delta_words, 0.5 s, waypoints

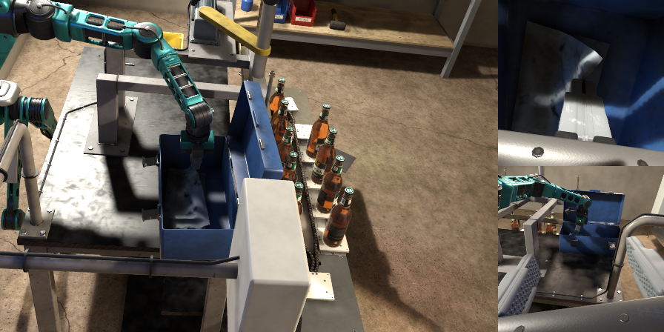R -752 770 1176, 99 7 13, 15 -26 -95, 94. L -6 1085 1285, 2 98 19, 99 -5 11, 2. Camera 1177, 9 64 76, 99 -14 0

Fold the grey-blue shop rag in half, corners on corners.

R right 0 L left 30 up 17 near 21 ccw 2 tipleft 2 close 1
